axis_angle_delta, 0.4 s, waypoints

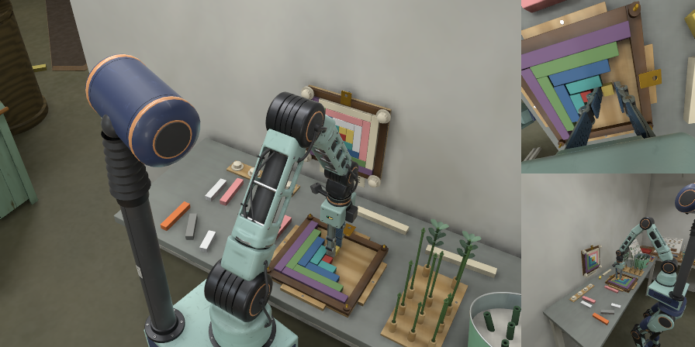R 454 60 37, 0 0 -100, 98 18 0, 31. Base. Camera -426 -528 1205, 54 53 -65, 68 -73 -3

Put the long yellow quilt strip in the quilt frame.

position: 0.1 0.0 0.7; rotation: -0.19 0.98 0.00 8.2
base: 0.0 0.0 0.0
